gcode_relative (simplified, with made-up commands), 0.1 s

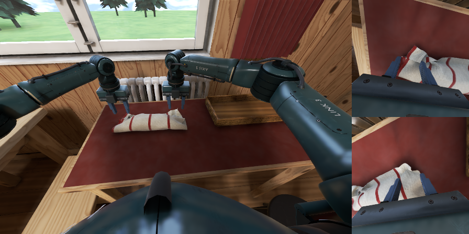R 552 -56 70, 0 -1 -100, -15 -99 1, 50. L 555 204 62, 0 1 -100, -3 -100 -1, 50. Base. Head -6 44. Camera 111 -9 426, 72 -7 -69, -10 -99 0

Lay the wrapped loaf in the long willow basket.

T1 G91 G1 X-5.6 Y8.5 Z10.5 A0.0 B-0.3 C-6.7 S89.4
T2 G91 G1 X-8.6 Y17.3 Z13.4
